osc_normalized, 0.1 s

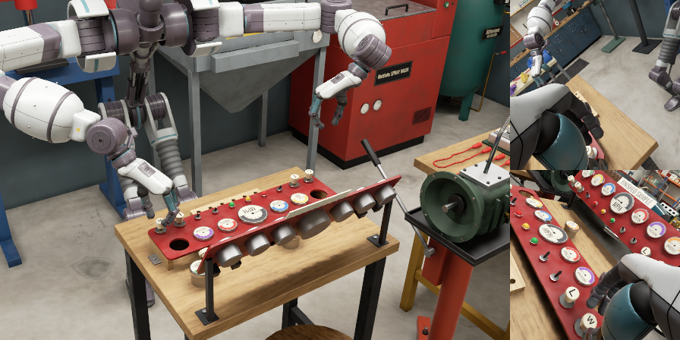R 722 -209 924, 0 3 -100, 80 60 2, 29, tips 21 33 153, 34 83 155, 9 84 155. L 619 390 1032, 0 -1 -100, 17 99 -1, 30, tips 21 -32 153, 34 -83 155, 9 -83 154. Base. Camera 1916 -585 1806, -75 42 -51, 47 88 3

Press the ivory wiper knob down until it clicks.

[0.029, 0.025, 0.011, 0.000, -0.011, 0.000, 0.50, 0.000, 0.000, 0.000, 0.000, 0.000, 0.000, 0.000, 0.000, 0.000, 0.000, 0.000, 0.000, 0.000, 0.000, 0.000, 0.50, 0.000, 0.000, 0.000, 0.000, 0.000, 0.000, 0.000, 0.000, 0.000, 0.000, 0.000, 0.000]
